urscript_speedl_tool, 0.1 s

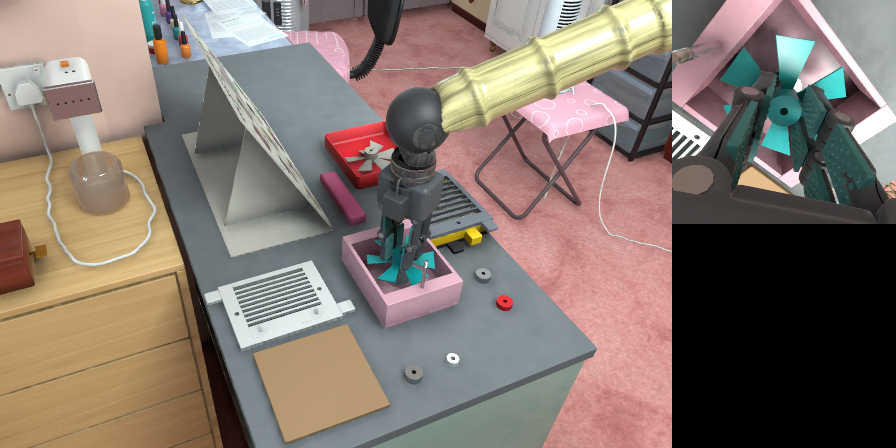R 117 629 672, 0 100 0, 80 0 -60, 25. Base. Camera 705, 1 65 76, 100 -2 0

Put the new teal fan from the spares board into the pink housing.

speedl(in_tool([-0.009, 0.003, 0.020, 0.00, 0.00, 0.00]), a=5)
rq_move(254)
set_base([0.000, 0.000, 0.00])
